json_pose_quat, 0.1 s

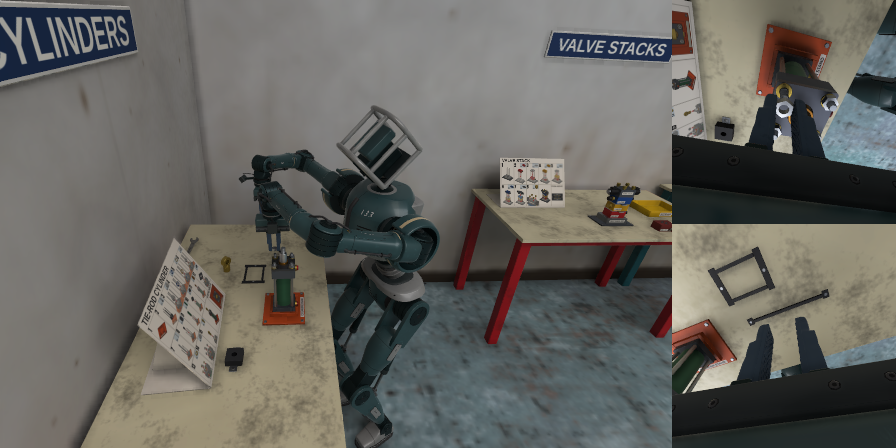R 333 -378 248, 1 -1 -100, -51 -86 0, 25. L 386 -97 257, -3 1 -100, -93 37 3, 17. Base. Camera 746 962 967, -43 -76 -48, -88 47 5
{"right": {"position": [0.333, -0.378, 0.248], "rotation": [0.003, 0.964, -0.266, 0.005], "gripper": 0.025}, "left": {"position": [0.386, -0.097, 0.257], "rotation": [0.008, 0.562, -0.827, -0.011], "gripper": 0.017}, "base": [0.000, 0.000, 0.000]}

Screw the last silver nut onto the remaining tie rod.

{"right": {"position": [0.333, -0.378, 0.249]}, "left": {"position": [0.386, -0.096, 0.253], "rotation": [0.008, 0.562, -0.827, -0.010], "gripper": 0.015}}
